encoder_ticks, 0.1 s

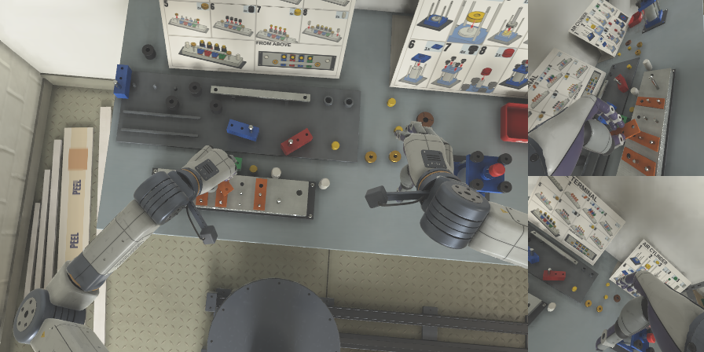R joints 93 52 -88 127 58 -83 77, 498 -162 264, 0 0 -100, 100 1 0, 96, tips 15 -12 123, 21 106 124, 4 106 125, -13 107 122, -28 104 102. L joints 17 44 -26 122 49 -72 -2, 468 179 104, 5 3 -100, -72 69 -1, 10, tips 14 -33 125, 24 -55 126, 6 -60 126, -10 -42 57, -22 -41 52. Torso joints 734. Camera 325 86 1078, 16 0 -99, 9 -100 1
3104,2642,1045,3499,2709,1105,2920,96,15,-12,123,21,106,124,4,106,125,-13,107,122,-28,104,102,2245,2548,1747,3441,2601,1225,2027,10,14,-33,125,24,-55,126,6,-60,126,-10,-42,57,-22,-41,52,734

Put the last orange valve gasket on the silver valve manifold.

3104,2643,1045,3498,2709,1106,2920,96,15,-12,123,21,106,124,4,106,125,-13,107,122,-28,104,102,2324,2543,1691,3382,2770,1200,1823,0,16,-41,123,23,-52,124,7,-56,125,-10,-41,58,-21,-41,52,734
